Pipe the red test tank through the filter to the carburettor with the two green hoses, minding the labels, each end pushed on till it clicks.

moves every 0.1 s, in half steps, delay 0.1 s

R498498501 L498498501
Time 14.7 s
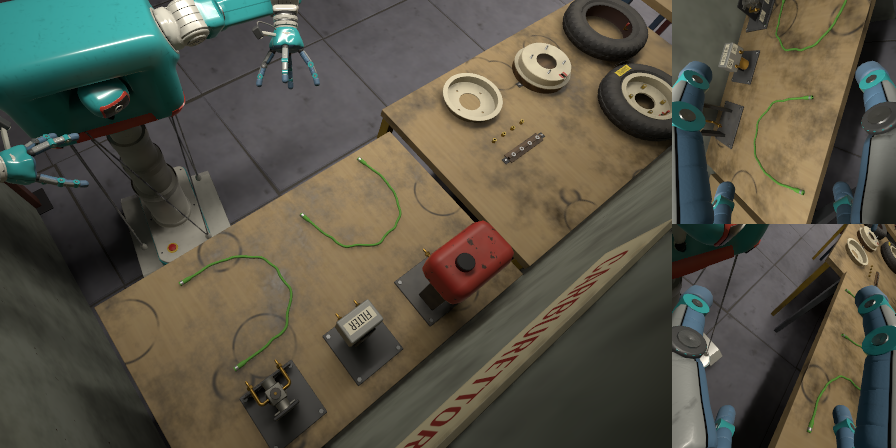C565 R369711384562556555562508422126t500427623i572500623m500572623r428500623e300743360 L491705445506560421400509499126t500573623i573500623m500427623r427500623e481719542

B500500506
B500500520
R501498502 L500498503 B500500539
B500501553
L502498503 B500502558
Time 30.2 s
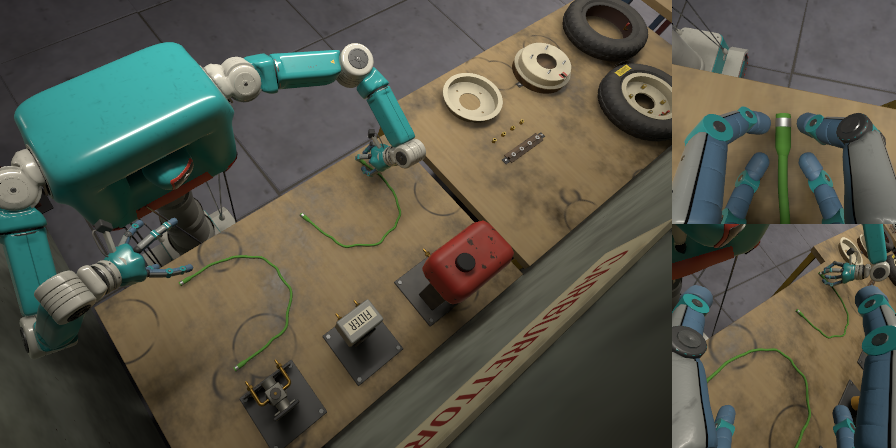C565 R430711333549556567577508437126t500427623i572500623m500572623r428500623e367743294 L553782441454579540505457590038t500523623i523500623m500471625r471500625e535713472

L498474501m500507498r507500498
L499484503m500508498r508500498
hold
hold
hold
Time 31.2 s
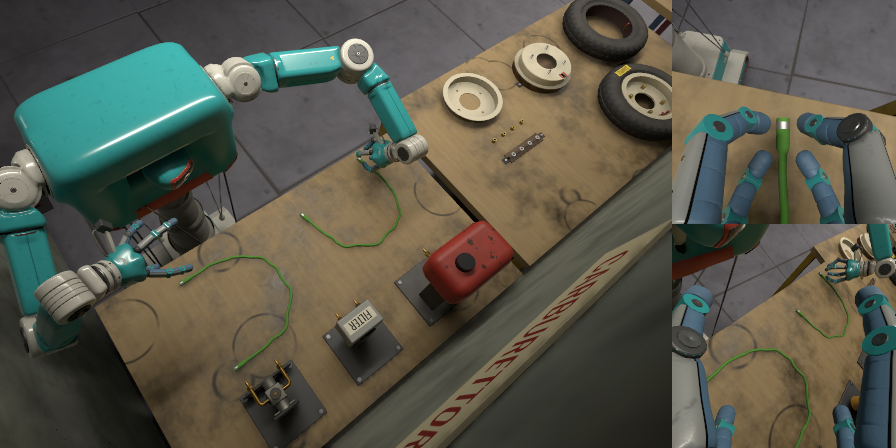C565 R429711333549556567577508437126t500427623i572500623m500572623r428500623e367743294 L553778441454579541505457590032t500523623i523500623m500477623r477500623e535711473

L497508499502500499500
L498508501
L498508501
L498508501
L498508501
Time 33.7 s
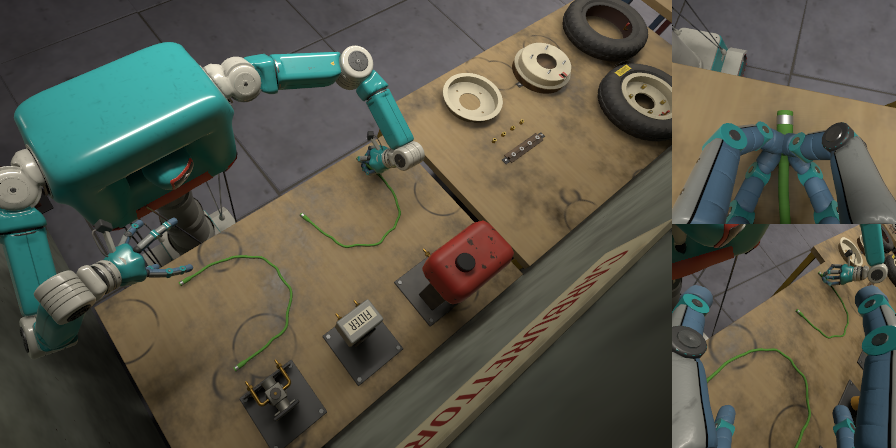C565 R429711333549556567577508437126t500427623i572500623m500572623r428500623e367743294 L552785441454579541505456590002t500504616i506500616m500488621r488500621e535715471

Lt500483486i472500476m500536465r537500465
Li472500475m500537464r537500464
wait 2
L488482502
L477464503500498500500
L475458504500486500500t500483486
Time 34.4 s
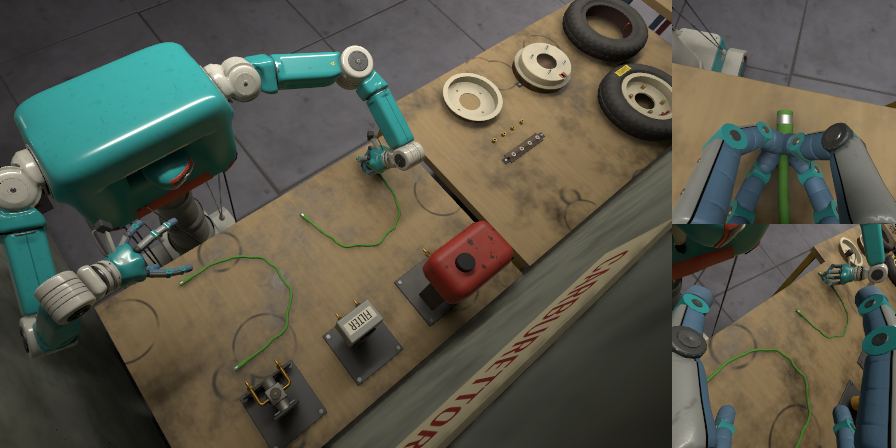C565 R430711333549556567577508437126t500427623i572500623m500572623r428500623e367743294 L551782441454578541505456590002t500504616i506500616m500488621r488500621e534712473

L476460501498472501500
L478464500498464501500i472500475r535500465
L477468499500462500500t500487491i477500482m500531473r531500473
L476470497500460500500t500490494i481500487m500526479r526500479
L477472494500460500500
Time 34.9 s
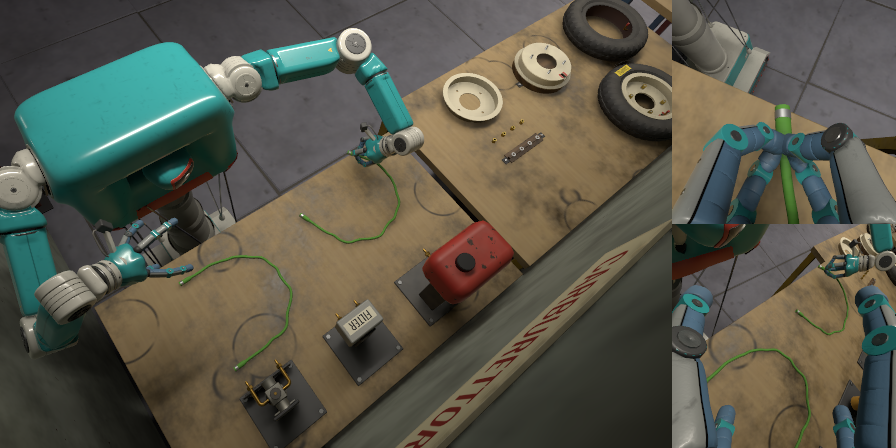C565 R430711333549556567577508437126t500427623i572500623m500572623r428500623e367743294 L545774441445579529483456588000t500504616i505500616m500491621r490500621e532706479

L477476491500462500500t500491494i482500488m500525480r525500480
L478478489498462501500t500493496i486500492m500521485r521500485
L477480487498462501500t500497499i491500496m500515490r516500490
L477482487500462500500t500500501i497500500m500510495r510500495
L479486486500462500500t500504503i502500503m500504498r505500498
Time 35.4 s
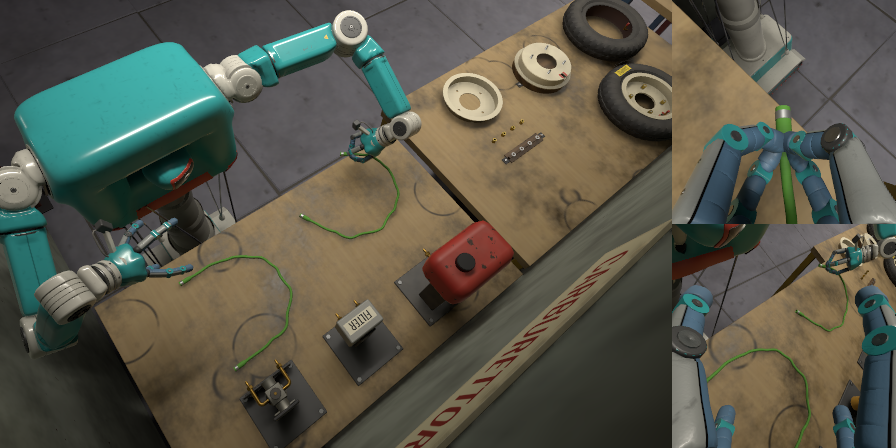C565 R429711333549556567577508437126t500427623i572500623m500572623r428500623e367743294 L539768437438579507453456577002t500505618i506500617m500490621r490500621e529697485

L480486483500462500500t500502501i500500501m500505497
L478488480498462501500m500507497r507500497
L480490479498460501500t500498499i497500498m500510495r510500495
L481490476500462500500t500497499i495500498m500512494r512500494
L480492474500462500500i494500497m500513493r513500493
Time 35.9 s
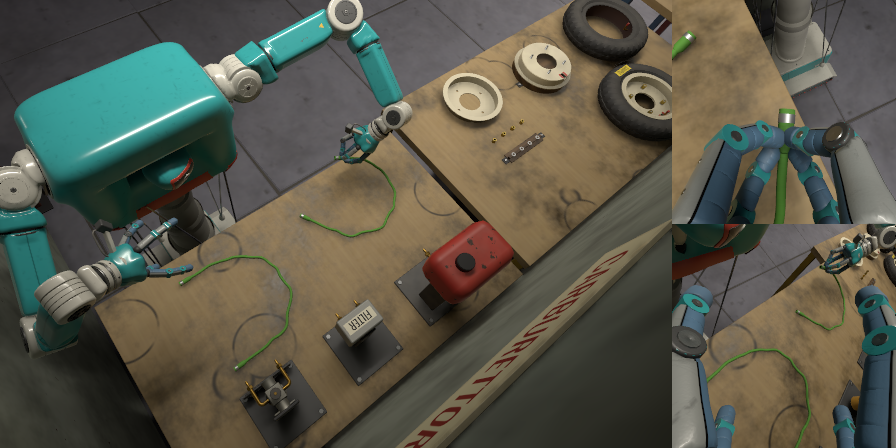C565 R429711333549556567577508437126t500427623i572500623m500572623r428500623e367743294 L533766432440578485429456555008t500508620i508500620m500487623r487500623e525688488

L481492472499462498500t500496498m500514492r514500492
L481492472499462498500t500495498i493500496m500516492r516500492
L482494469500462500500t500494497i492500495m500517491r517500491
L482496469500462500500i490500495m500518490r518500490
L482496466498462501500t500498499i496500498m500513494r513500494
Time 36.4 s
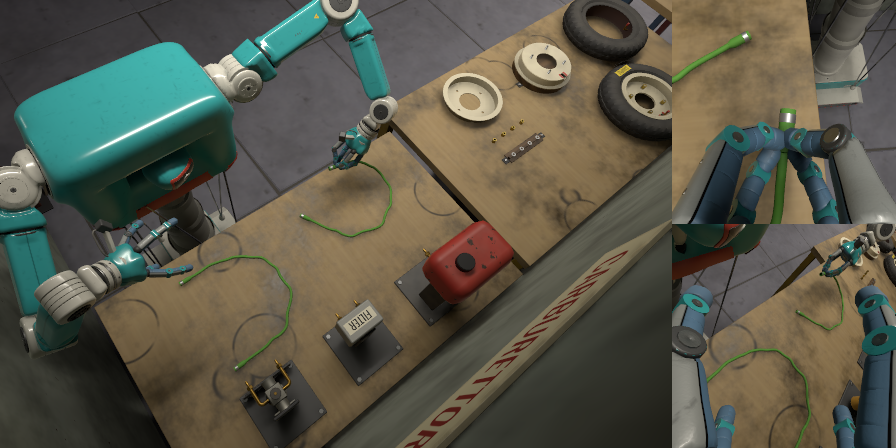C565 R429711333549556567577508437126t500427623i572500623m500572623r428500623e367743294 L528764423449579465414456526006t500507620i506500619m500488623r487500623e521679490

L481494463498460501500t500500501i499500500m500509496r509500496
L481494460500460500500
L481496460500462500500t500498499i498500499m500511495r511500495
L482496457500462500500t500497498i495500498m500513494r513500494
L483496455499462498500t500498499i497500499m500511495r511500495
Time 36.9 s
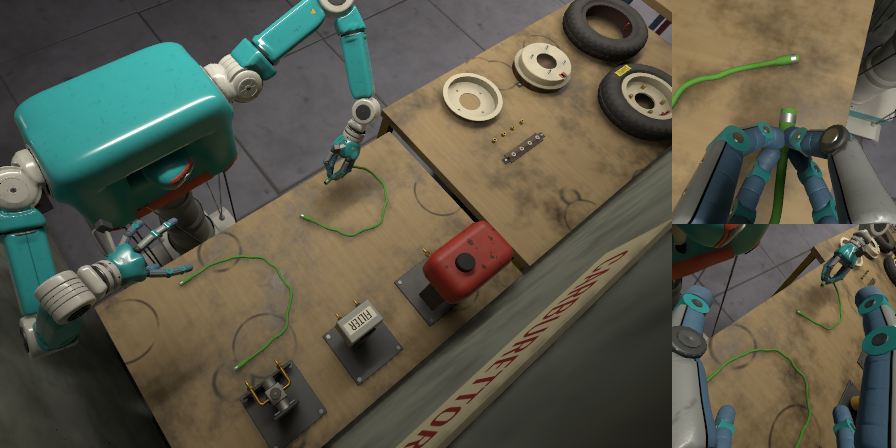C565 R429711333549556567577508437126t500427623i572500623m500572623r428500623e367743294 L524764413465579449410456494007t500508621i507500620m500487624r487500624e518675489

L485498454499462498500
L484498452500462500500
L487496457500468500500
L489496465500474500500
L491498469499476503500
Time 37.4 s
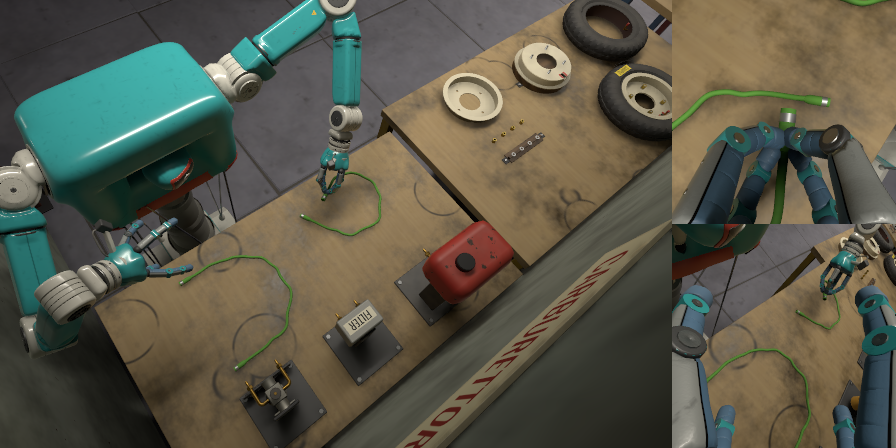C565 R429711333549556567577508437126t500427623i572500623m500572623r428500623e367743294 L520764400484579441417457465007t500508621i507500621m500487624r487500624e520676488

L489498465499476503500
L492496459500470500500
L497496452499464498500
L496496441499462498500
L494496436499462498500e523652441
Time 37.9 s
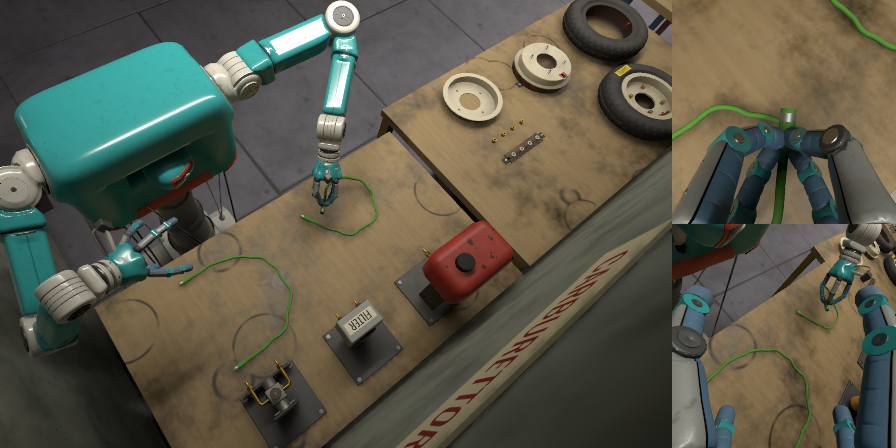C565 R429711333549556567577508437126t500427623i572500623m500572623r428500623e367743294 L518764388501579438431456443007t500508621i507500621m500487624r487500624e527710490

L493498438500464500500t500497499i496500498m500512494r513500494e514650427
L494498445500466500500t500496498i494500497m500514493r514500493e495654412
L495498444502468499500e472662390
L494500437502466499500t500498499i497500499m500511495r511500495e451656372
L493500431500466500500e439628361
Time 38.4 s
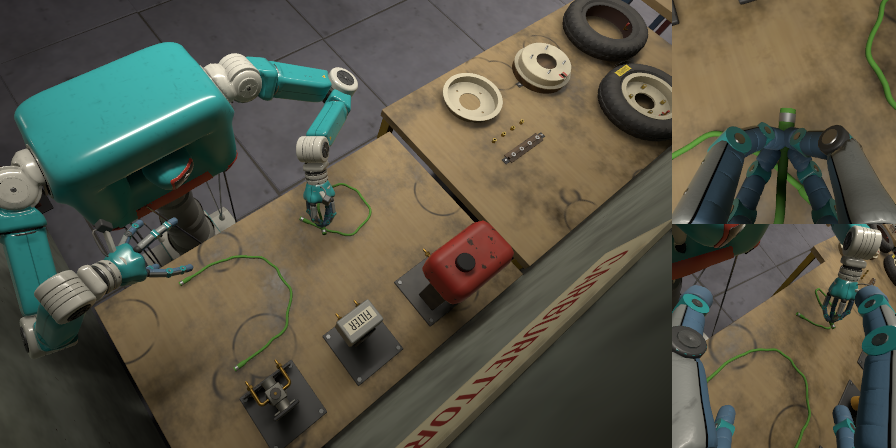C565 R429711333549556567577508437126t500427623i572500623m500572623r428500623e367743294 L517763372519578441449456426006t500507621i506500620m500487624r487500624e526743471

L496500423500464500500e432598357
L498500418501464502500e432566357
L498500409501470502500t500497499i496500498m500512494r512500494e440536367
L501498402502478499500t500496498i495500497m500513493r513500493e448512383
L506498395499488498500t500497498i497500498m500512494r512500494e445502391
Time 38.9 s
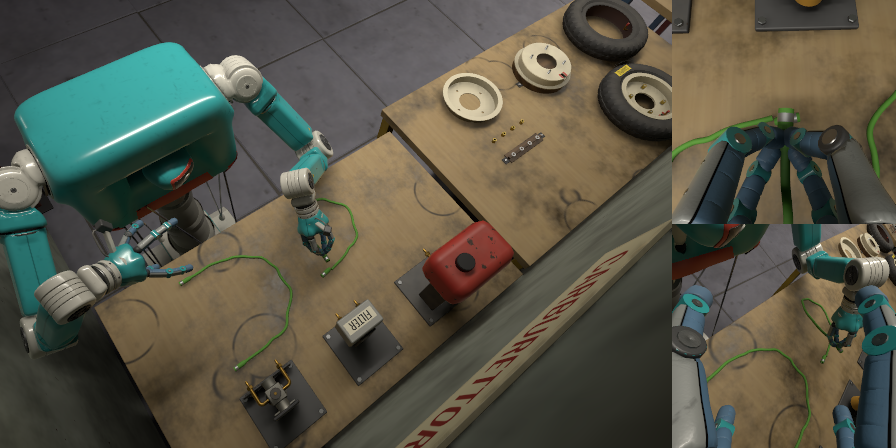C565 R429711333549556567577508437126t500427623i572500623m500572623r428500623e367743294 L517764351535579450475456414007t500507622i507500621m500487624r487500624e509766433

L509498401e444500405
L509498414e445496420
L509498435t500497499e455492440
L506498456500500500500e470492459
L504498473e480494474
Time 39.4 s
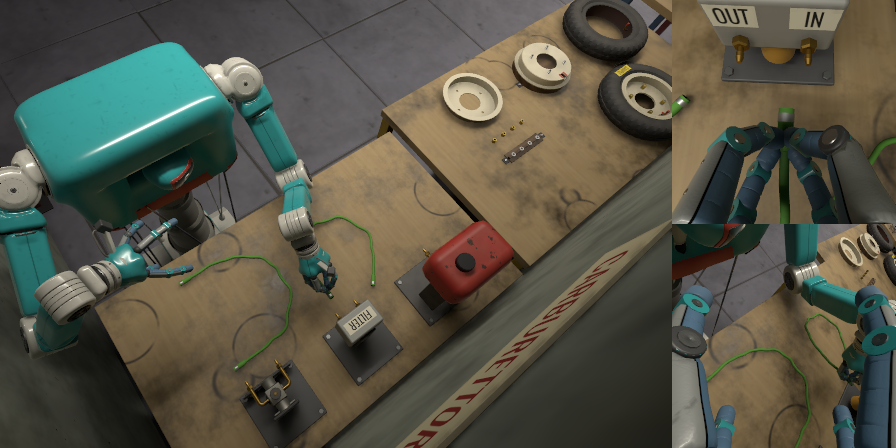C565 R429711333549556567577508437126t500427623i572500623m500572623r428500623e367743294 L519764326539579452479456412006t500507621i507500621m500487624r487500624e495766409

L502496486e485498485
L501496493e486502491
hold
hold
L499498503
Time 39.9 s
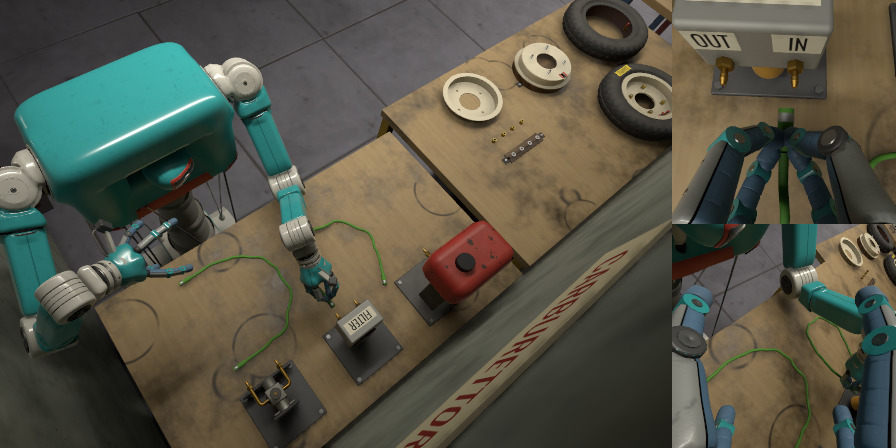C565 R429711333549556567577508437126t500427623i572500623m500572623r428500623e367743294 L520763322539579452479457412006t500507622i507500621m500487624r487500624e491765405

L499498503
L500496500
L501494493e493496490
L501492488e486494482
L502490486503500501500e487492480
L502492486e487490480
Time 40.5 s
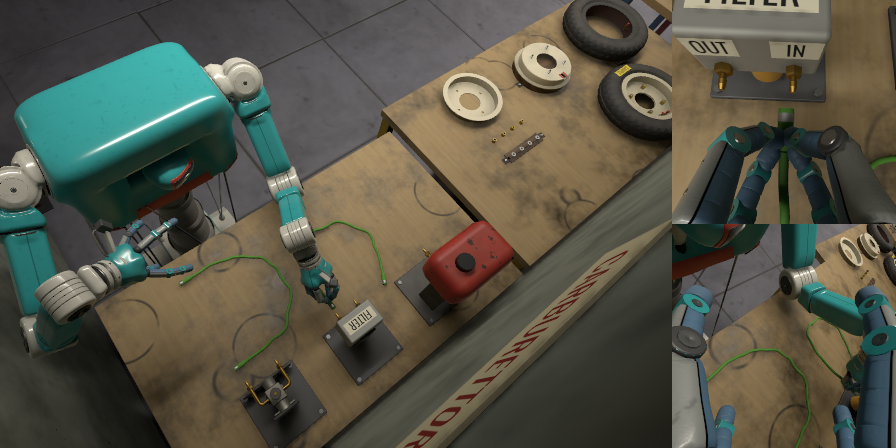C565 R430711333549556567577508437126t500427623i572500623m500572623r428500623e367743294 L521763320539579452479457412006t500507622i507500621m500487624r487500624e490764403

L503494489e488494486
L503496492e487496489
L505496493e488498490
L505498493e489498492
L503498496
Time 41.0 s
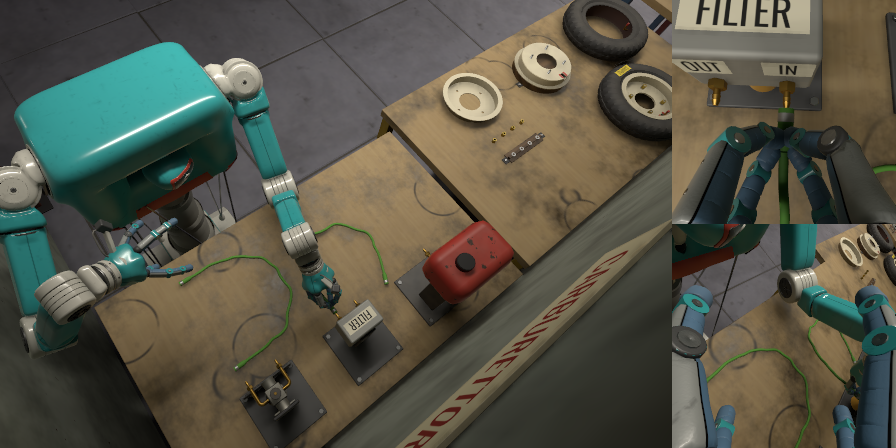C565 R429711333549556567577508437126t500427623i572500623m500572623r428500623e367743294 L522762317538579453480458412006t500507622i507500621m500487624r487500624e486762398

hold
hold
hold
L503496496
L505496493
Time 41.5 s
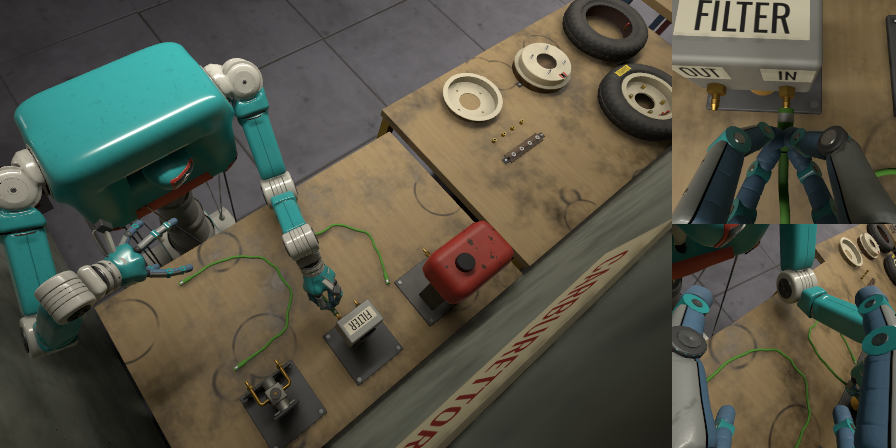C565 R429711333549556567577508437126t500427623i572500623m500572623r428500623e367743294 L522762316538579453480458412006t500507622i507500621m500487624r487500624e486762398

L508498489
L510498486
L510496486
L512496485
L512496485
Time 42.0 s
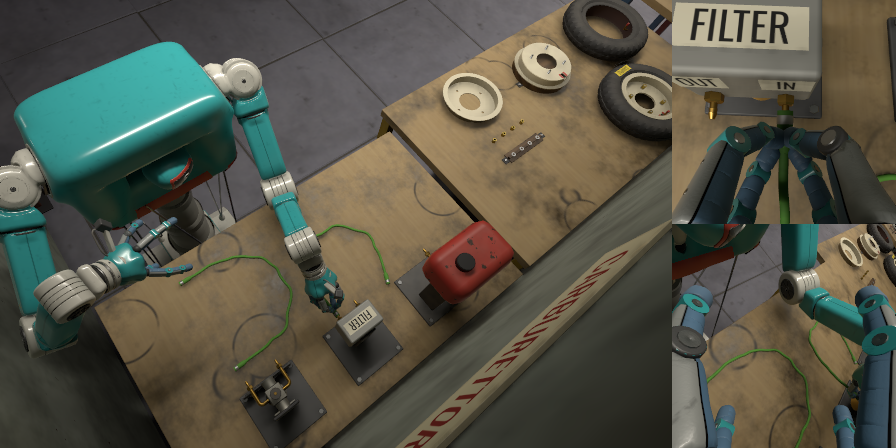C565 R429711333549556567577508437126t500427623i572500623m500572623r428500623e367743294 L523762315538580454480458411007t500507622i507500621m500486624r486500624e487761397

L512496485
L510496488
L509498491497500499500
hold
hold
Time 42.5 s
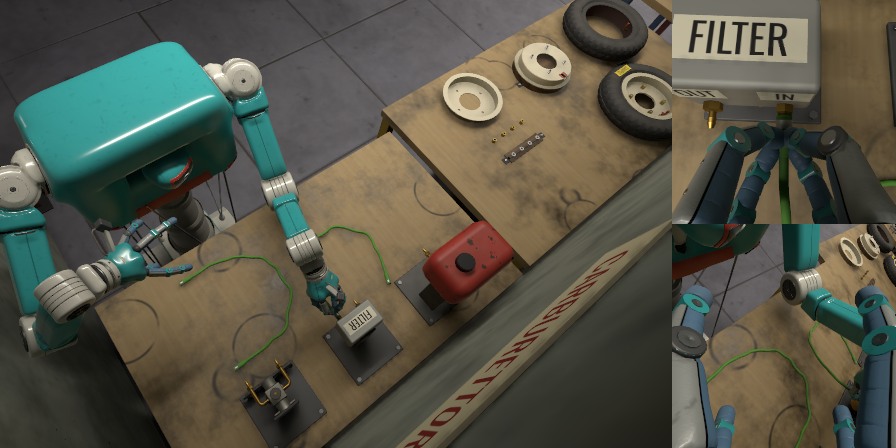C565 R429711333549556567577508437126t500427623i572500623m500572623r428500623e367743294 L524762313538580453480458411007t500507622i507500621m500486624r486500624e487759396

L502500499500500500500
hold
hold
hold
L503498496
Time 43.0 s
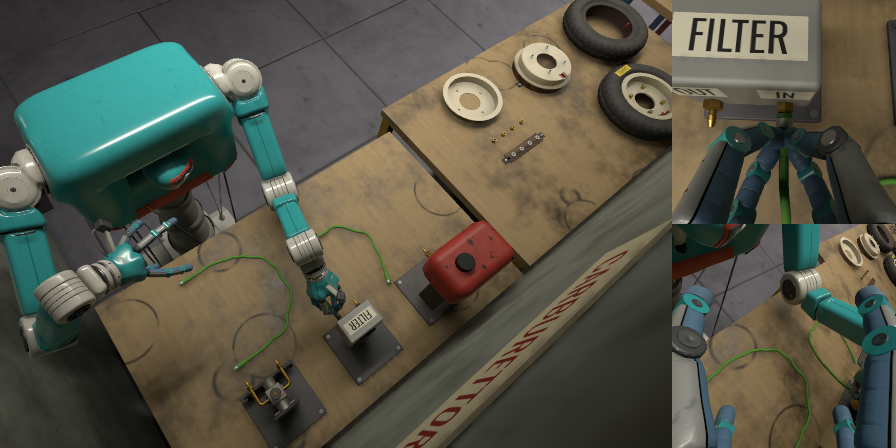C565 R429711333549556567577508437126t500427623i572500623m500572623r428500623e367743294 L524762313537580454480458411007t500507622i507500621m500487624r487500624e487760396

hold
L502498499
L498498501
L498498501
L497498504r512500495
hold
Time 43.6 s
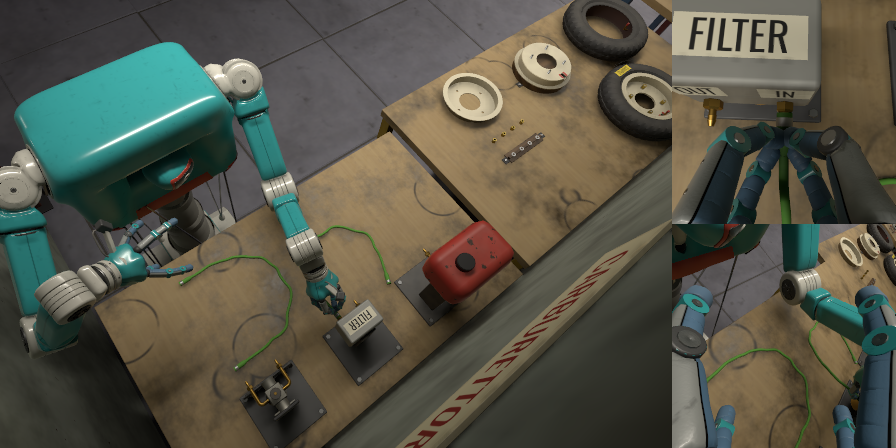C565 R429711333549556567577508437126t500427623i572500623m500572623r428500623e367743294 L524762314538580454480458411006t500507622i507500621m500487624r487500624e487760396

hold
Li496500498
hold
hold
hold
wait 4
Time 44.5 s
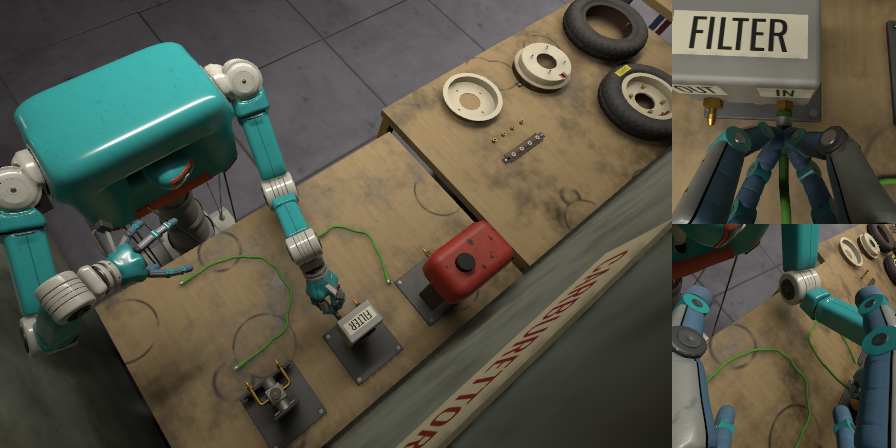C565 R429711333549556567577508437126t500427623i572500623m500572623r428500623e367743294 L524762314538580453480458412006t500507622i507500621m500487624r487500624e487760396

hold
hold
hold
hold
hold
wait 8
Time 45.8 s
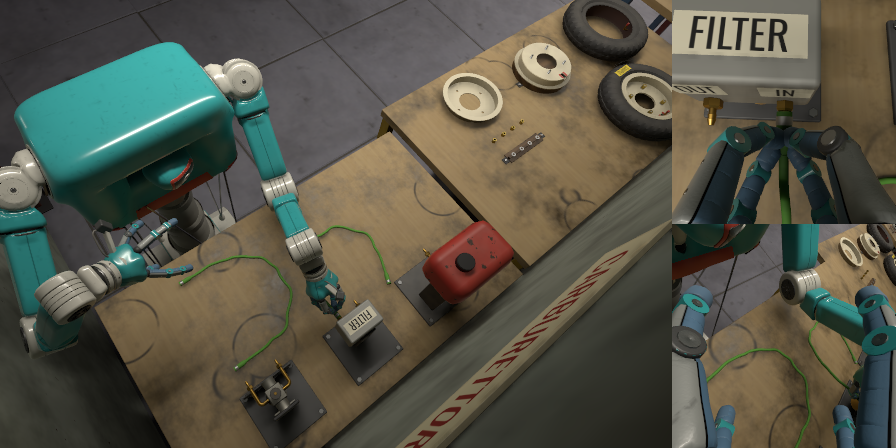C565 R429711333549556567577508437126t500427623i572500623m500572623r428500623e367743294 L524762314538580453480458411006t500507622i507500621m500487624r487500624e487760396

hold
hold
hold
hold
hold
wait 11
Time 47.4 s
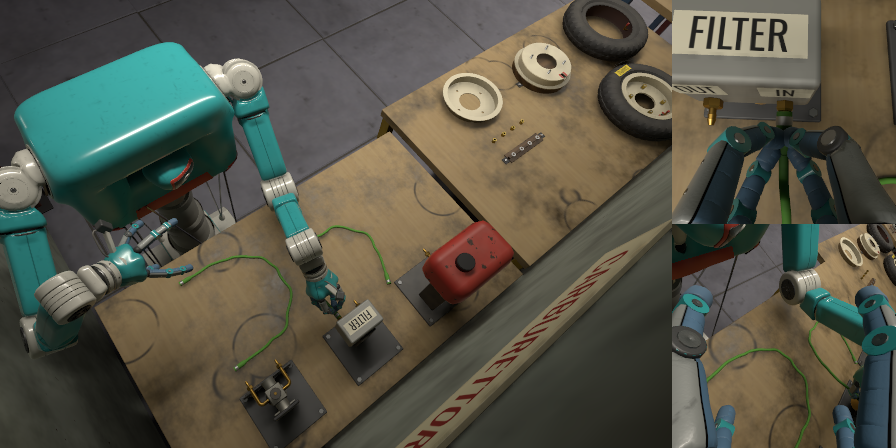C565 R429711333549556567577508437126t500427623i572500623m500572623r428500623e367743294 L524762314538580453480458411006t500507622i507500621m500487624r487500624e487760396

hold
hold
hold
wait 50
L500498500
L503496496t500502499i501500500m500507496r506500496
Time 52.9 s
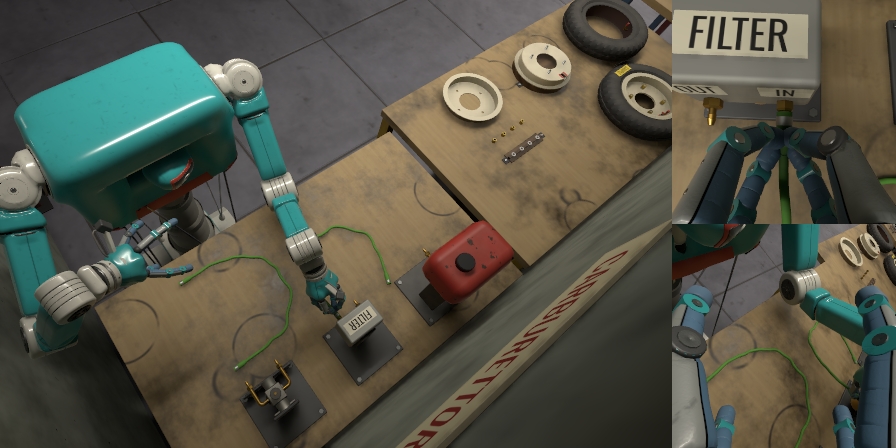C565 R429711333549556567577508437126t500427623i572500623m500572623r428500623e367743294 L524762314538580454480458411006t500507622i507500621m500487624r487500624e487760396

Lt500510501i510500502m500497498r497500498
Lt500514501i515500502m500491499r491500499
Lt500512501i514500502m500491499r491500499
L499492503t500507501m500491500r492500500
L499474512m500496501r496500501
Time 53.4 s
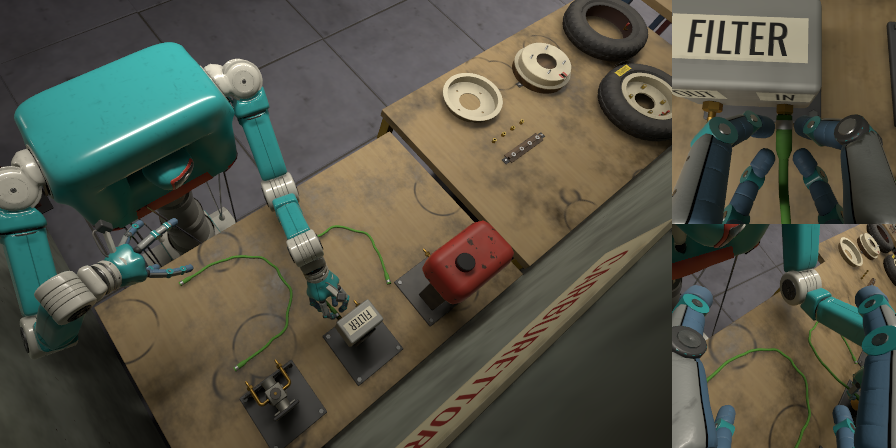C565 R430711333549556567577508437126t500427623i572500623m500572623r428500623e367743294 L524762313538580454480458411028t500521623i520500623m500479623r479500623e487760396

L502460521
L524460537497506499500m500501500
L552468552496512497500r501500500
L574486560493516495500e547514548
L583500560491520496500e551516559
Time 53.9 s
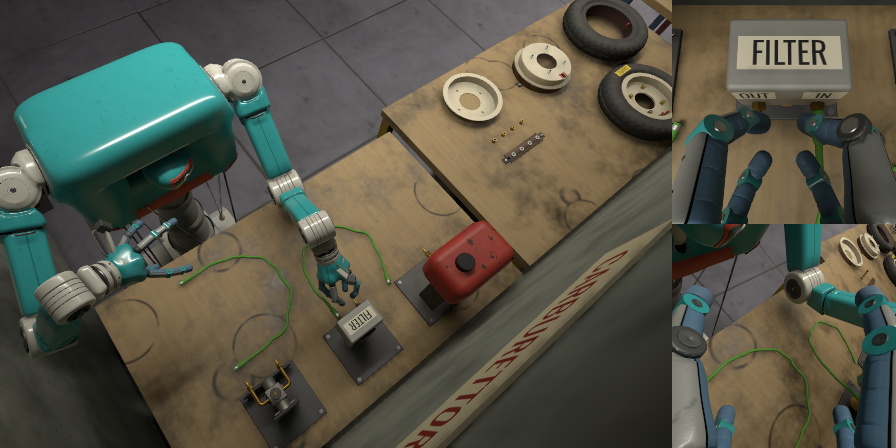C565 R429711333549556567577508437126t500427623i572500623m500572623r428500623e367743294 L532754322536579450474456414032t500523623i523500623m500477623r477500624e491760398

L587504558491522496500e548514561
L586506557490520494500e543508557
L586510557490520494500
L583518556491522496500
L570542547489522497500
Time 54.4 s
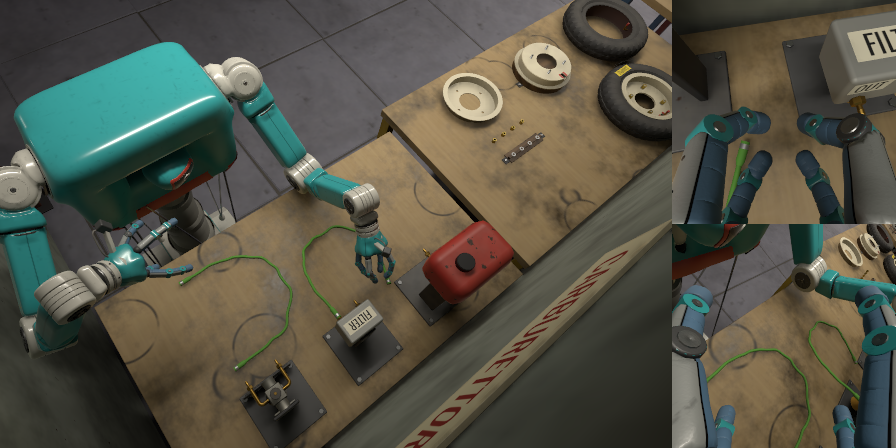C565 R429711333549556567577508437126t500427623i572500623m500572623r428500623e367743294 L557758338527572436454451426032t500523623i523500623m500477623r477500624e506763417

L552566536489520497500
L529574521492516497500
L509568509495510498500
L499554503
L498534501
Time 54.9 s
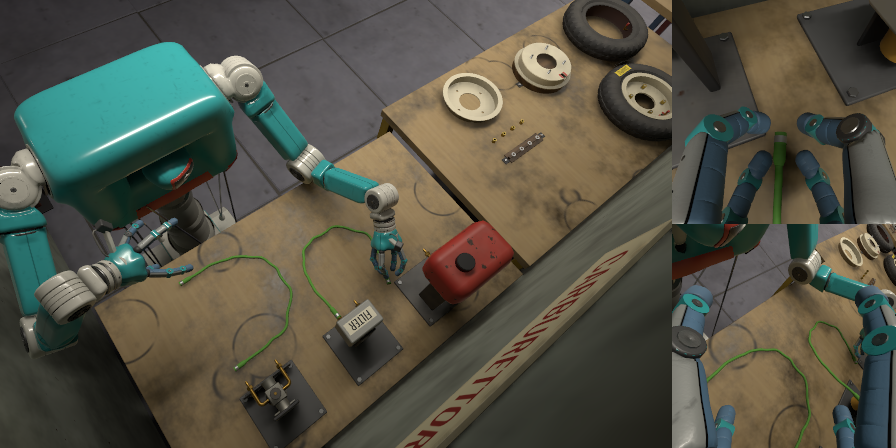C565 R429711333549556567577508437126t500427623i572500623m500572623r428500623e367743294 L565775343519567429445447435032t500523623i523500623m500477623r477500624e505767425

L500518500
L498508501
L498500501
L498498501
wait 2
L499498503500502500500
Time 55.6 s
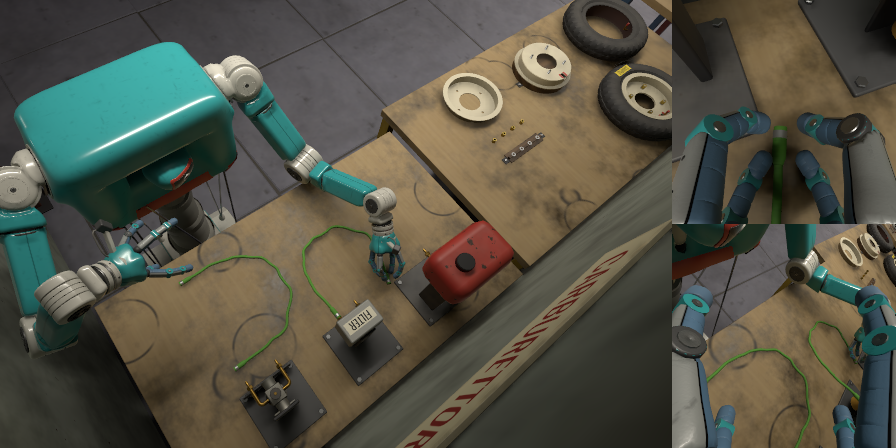C565 R429711333549556567577508437126t500427623i572500623m500572623r428500623e367743294 L565779343520567429445447435032t500523623i523500623m500477623r477500624e503768426

L501498506502506499500
L503498510502508499500
L502500508500508500500
L501502506
L500504504500502500500
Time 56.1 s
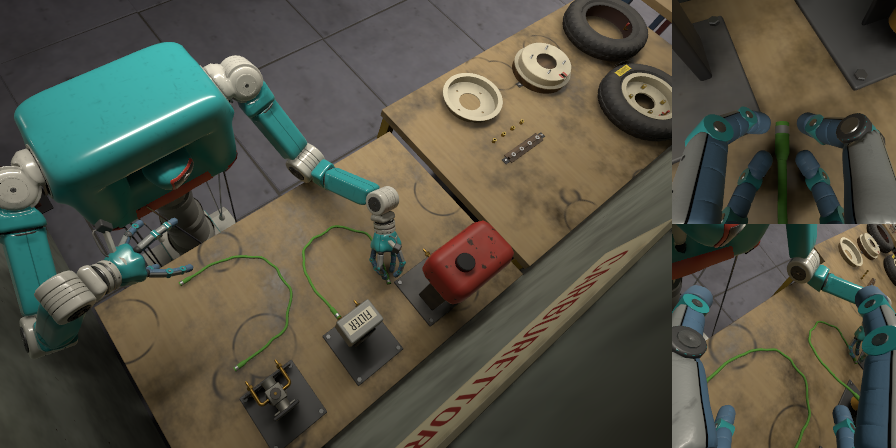C565 R429711333549556567577508437126t500427623i572500623m500572623r428500623e367743294 L565779344516568428441448438032t500523623i523500623m500477623r477500624e505768427

L502506504
L501508502
L498508501
L498508501
L498508501
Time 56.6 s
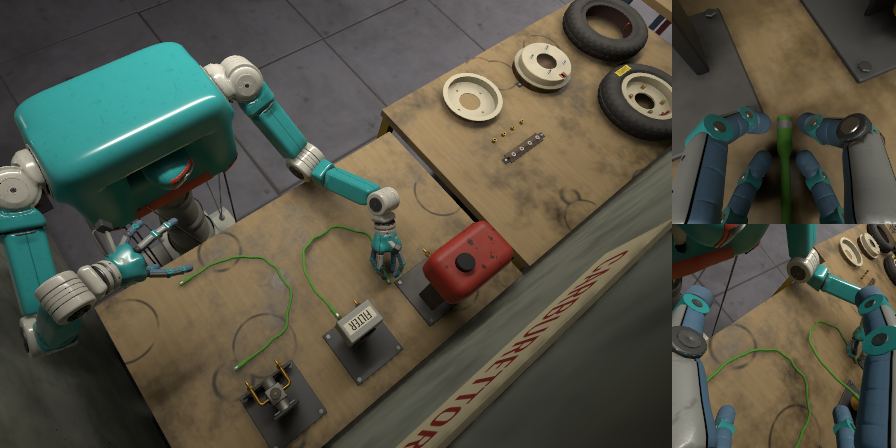C565 R429711333549556567577508437126t500427623i572500623m500572623r428500623e367743294 L565782344516568428441448438032t500523623i523500623m500477623r477500624e504768427

L498508501
L498496501t500494500i495500500m500504501r505500500
Lm500503501
Li495500500m500504501r504500500
Lt500497499i496500499m500504499r504500499
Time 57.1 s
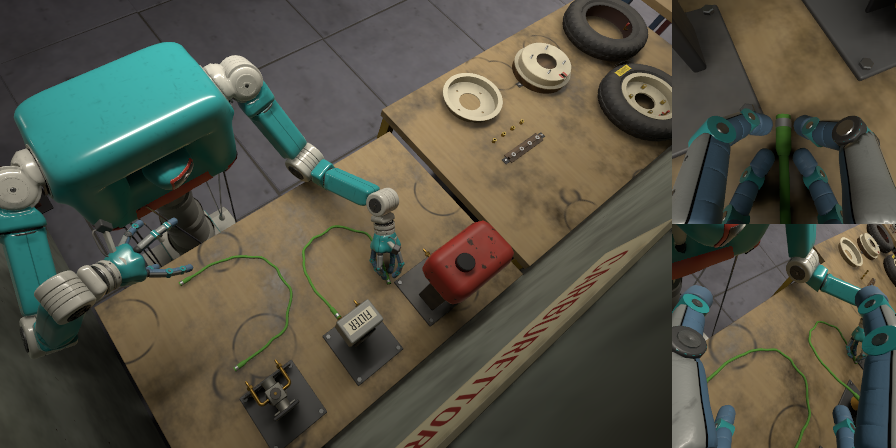C565 R430711333549556567577508437126t500427623i572500623m500572623r428500623e367743294 L565782344515568428441448438023t500518623i519500623m500481623r482500623e504768427

Lt500496499i494500498m500506498r506500498
Lt500496499
Lt500496501i497500501m500504501r504500501
L499500503t500498501i498500501m500503501
L499502503t500496500i497500501m500498500r498500500
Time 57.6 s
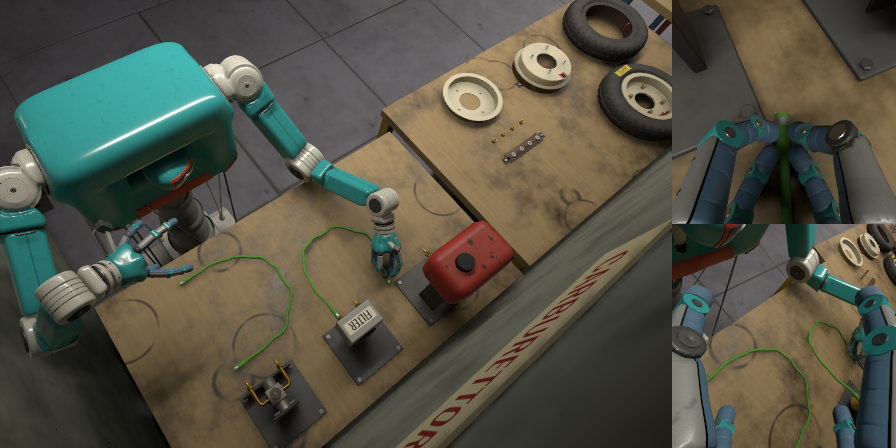C565 R429711333549556567577508437126t500427623i572500623m500572623r428500623e367743294 L565782344516568428441448438013t500512623i514500623m500486623r487500623e504768427

L498506501t500494500i496500501r497500500
L500506500i495500500
Lt500495500i494500500
Lt500494500i494500500
Lt500500499i493500499
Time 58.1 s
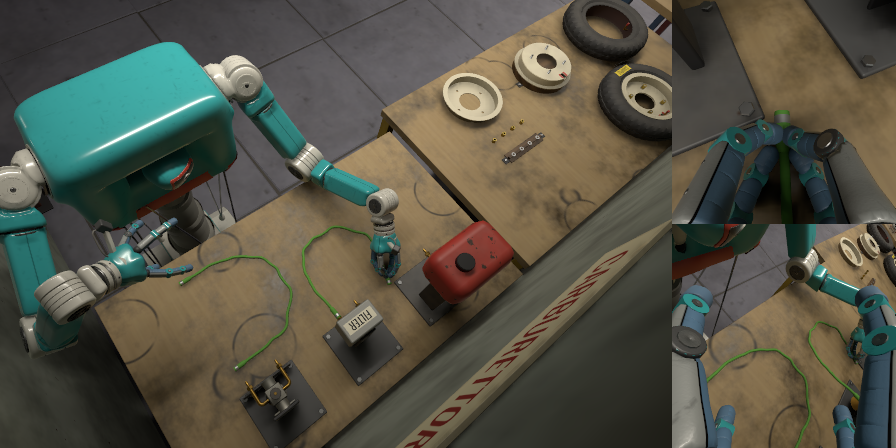C565 R429711333549556567577508437126t500427623i572500623m500572623r428500623e367743294 L565783344515568428441448438008t500507624i509500624m500485622r485500623e504769427

Li491500501
Lt500491495i488500493m500508497r509500496
hold
Li490500491
L498502501
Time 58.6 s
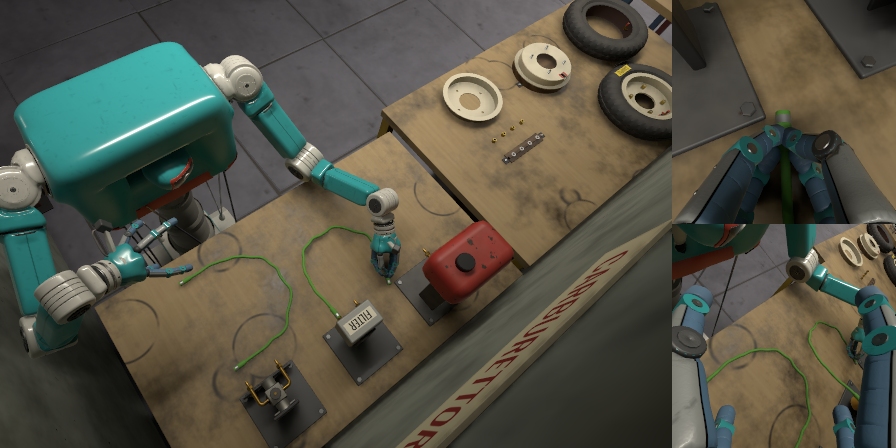C565 R429711333549556567577508437126t500427623i572500623m500572623r428500623e367743294 L565783345516568428441448438004t500505623i507500625m500487622r486500623e504769428

hold
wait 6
L500498500
hold
hold
hold
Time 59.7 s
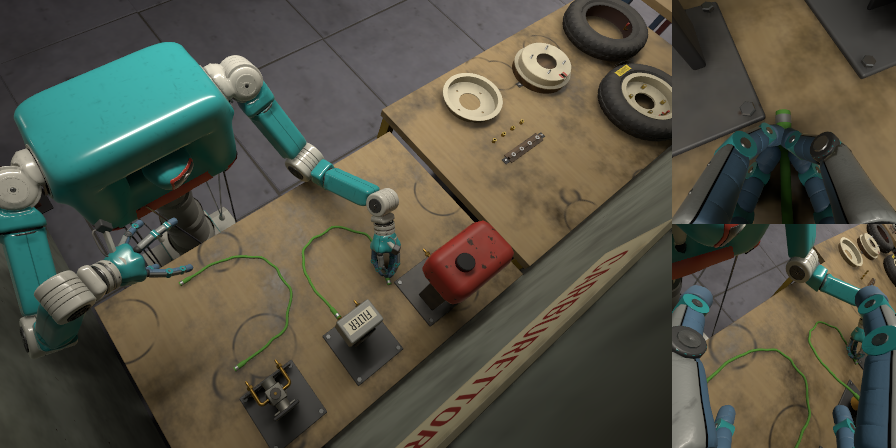C565 R429711333549556567577508437126t500427623i572500623m500572623r428500623e367743294 L565783345516568428441448438004t500504623i507500624m500487622r486500623e504769428

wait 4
Li490500494m500504498
Lt500500498i496500496m500501499r503500498
L498500501t500511500i508500499m500494501r496500500
Lt500517500i514500499m500491501r492500500
Lt500515501i514500500m500490502r491500501
Lt500509500m500491502r491500501
Lm500492502r491500502
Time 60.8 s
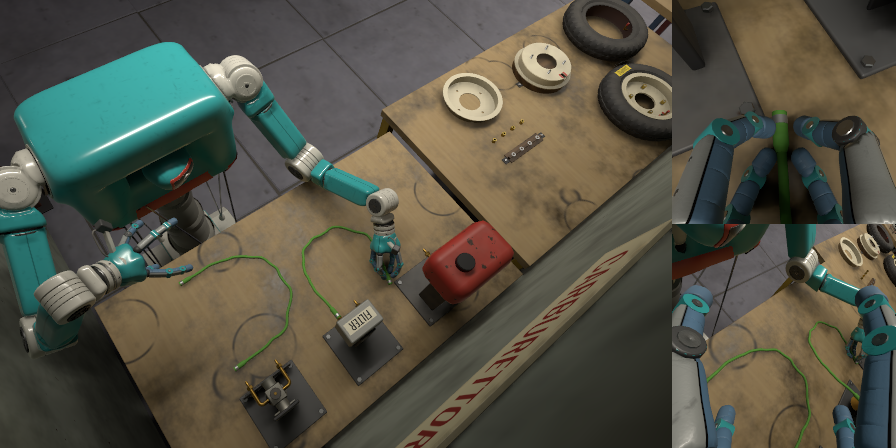C565 R429711333549556567577508437126t500427623i572500623m500572623r428500623e367743294 L565783344516568428441448438025t500521623i520500623m500482622r482500622e504769428

Lm500492502r492500502
Lm500492502r492500502
Lm500492502r492500502
L501502502m500492502r492500502
Lm500492502
L498498501
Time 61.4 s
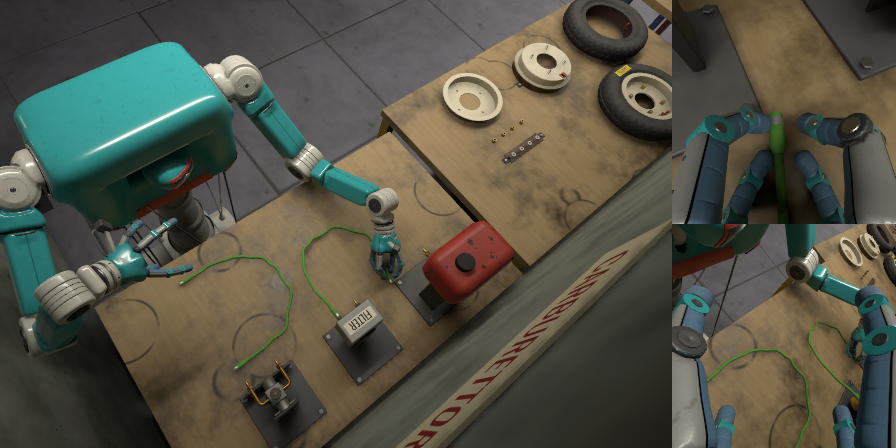C565 R429711333549556567577508437126t500427623i572500623m500572623r428500623e367743294 L565783344516567428441448438031t500523623i523500623m500479622r478500622e504768427

L498486501m500492502r493500502
L498474501m500493502r494500502
L500468500m500498501r500500501
L500470500m500504499r504500499
L501482502m500506499r505500499
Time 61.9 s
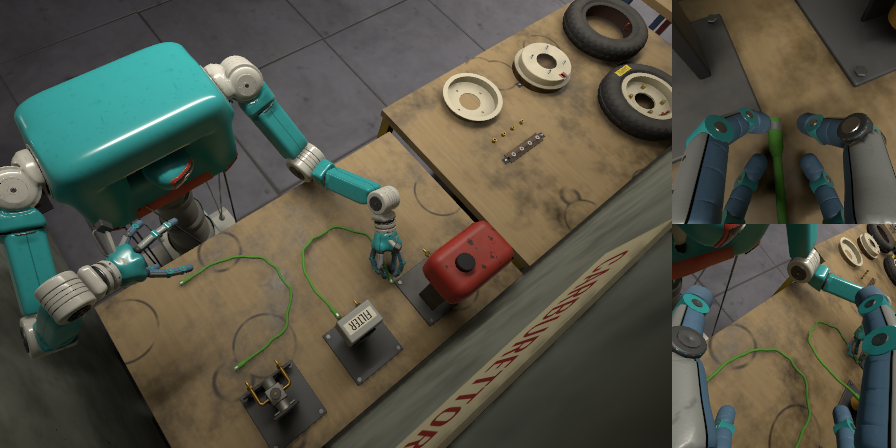C565 R429711333549556567577508437126t500427623i572500623m500572623r428500623e367743294 L565779344516568428441448438038t500523623i523500623m500471624r472500624e505768427

L501490502r504500499
hold
L498494501
L498496501
hold
